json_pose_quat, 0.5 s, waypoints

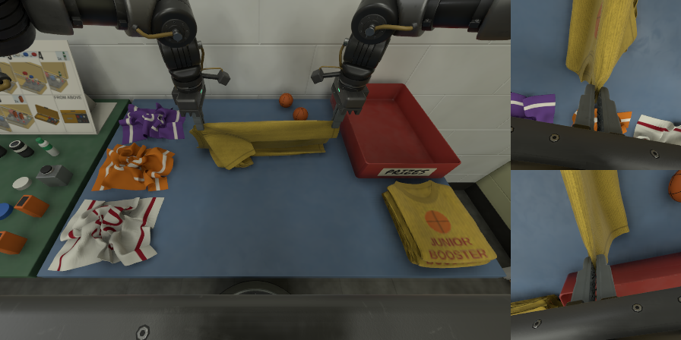R 589 -234 945, 0 0 -100, 100 0 0, 4. L 581 158 946, 0 0 -100, -100 0 0, 6. Base. Head 0 54. Camera 123 0 1358, 58 0 -81, 0 -100 0
{"right": {"position": [0.589, -0.234, 0.945], "rotation": [0.003, -0.706, -0.709, 0.000], "gripper": 0.004}, "left": {"position": [0.581, 0.158, 0.946], "rotation": [0.001, 0.706, -0.708, -0.002], "gripper": 0.006}, "base": [0.000, 0.000, 0.000], "head": [-0.001, 0.949]}

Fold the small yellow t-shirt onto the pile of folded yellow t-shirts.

{"right": {"position": [0.635, -0.235, 0.973], "rotation": [0.001, -0.706, -0.709, 0.000], "gripper": 0.000}, "left": {"position": [0.628, 0.158, 0.973], "rotation": [-0.001, 0.706, -0.708, 0.001], "gripper": 0.004}, "base": [0.000, 0.000, 0.001], "head": [-0.002, 0.949]}
